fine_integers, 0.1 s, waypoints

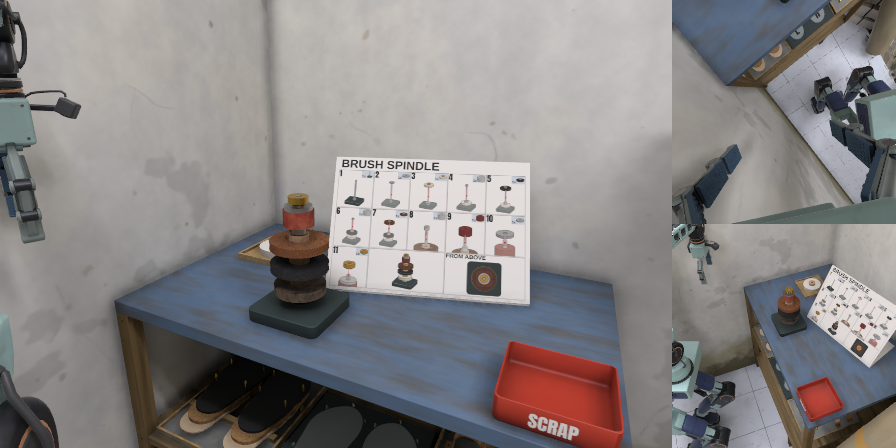R 136 429 232, 0 0 -100, 0 -100 0, 138. Base. Camera 81 -334 443, 61 72 -31, 76 -65 0
13601,42924,23155,-31401,4,-15,13800,0,0,0

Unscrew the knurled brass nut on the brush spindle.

13907,42666,23355,-31401,4,-15,9800,0,0,0
